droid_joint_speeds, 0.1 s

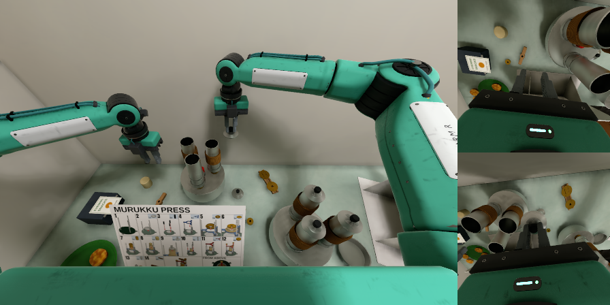R joints 103 17 -96 87 102 -89 65, 600 -7 352, -1 -1 -100, 7 -100 1, 16. L joints 98 60 -99 119 93 -86 54, 501 282 285, 1 -1 -100, -8 -100 1, 33. Torso joints 708. Base. Head 0 47. Camera 136 2 718, 68 0 -73, 0 -100 0

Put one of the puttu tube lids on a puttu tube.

[0.10, -0.54, 0.11, -0.45, 0.13, -0.15, 0.02, 1.00, -0.27, 0.07, -0.17, -0.05, -0.29, 0.28, 0.35, 0.70, 0.000, 0.000, 0.000, 0.00, 0.00, 0.00]
